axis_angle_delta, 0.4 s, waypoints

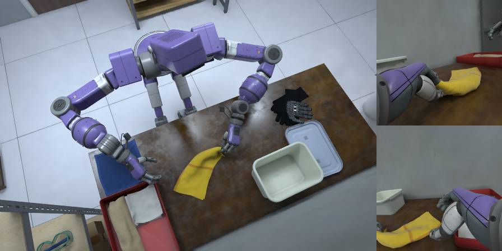R 540 -197 162, 14 71 -69, 99 -6 14, 60, tips 15 9 125, 24 84 125, 6 84 125, -10 40 66. L 524 129 32, 28 -55 -78, -89 15 -43, 0, tips 15 -45 122, 24 -57 125, 6 -51 123, -10 -43 56. Base. Camera 768 -129 1200, -33 11 -94, 33 94 0

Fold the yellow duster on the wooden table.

right gripper: 6.0; thumb: 0.0 0.0 0.0; index: 0.0 0.0 0.0; middle: 0.0 0.0 0.0; ring: 0.0 0.0 0.0
left position: 0.5 0.9 0.0; rotation: -0.02 0.01 -1.00 1.1; gripper: 0.0; thumb: 0.1 -0.8 -0.3; index: -0.1 0.7 -0.3; middle: 0.0 0.1 0.0; ring: 0.0 0.0 0.0
base: 0.0 0.0 0.0
